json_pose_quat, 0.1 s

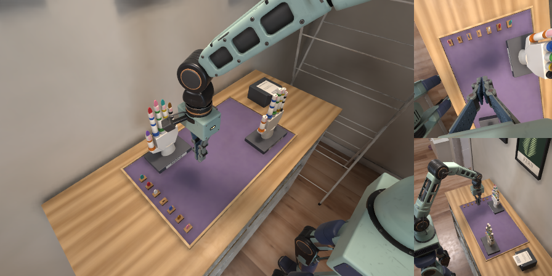R 500 164 155, 0 1 -100, 100 -1 0, 1. Base. Camera 219 416 658, 47 -47 -75, -71 -71 0
{"arm": {"position": [0.500, 0.164, 0.155], "rotation": [0.002, -0.712, -0.702, -0.004], "gripper": 0.001}, "base": [0.000, 0.000, 0.000]}

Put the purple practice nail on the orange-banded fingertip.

{"arm": {"position": [0.491, 0.114, 0.174], "rotation": [-0.001, -0.715, -0.699, -0.002], "gripper": 0.000}}
